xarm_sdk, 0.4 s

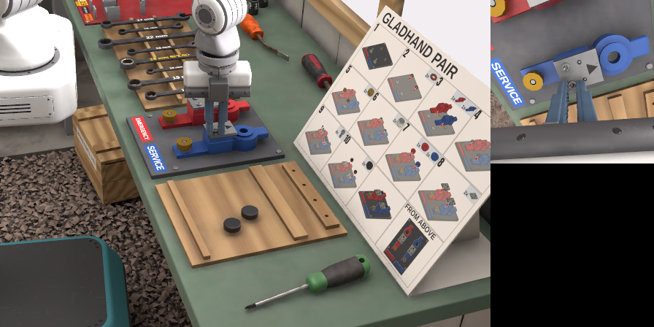R 409 -340 67, 1 0 -100, 100 -9 1, 9. Base. Camera 193 -1447 775, 20 80 -57, 98 -20 5
arm.set_servo_cartesian([408.8, -340.4, 67.3, 179.6, -0.2, 84.6])
arm.set_gripper_position(72)
base.move(0.0, 0.0, 0.0)

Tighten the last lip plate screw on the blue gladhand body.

arm.set_servo_cartesian([403.8, -339.5, 67.0, 179.7, -0.1, 42.5])
arm.set_gripper_position(188)
base.move(0.2, 0.0, 0.0)
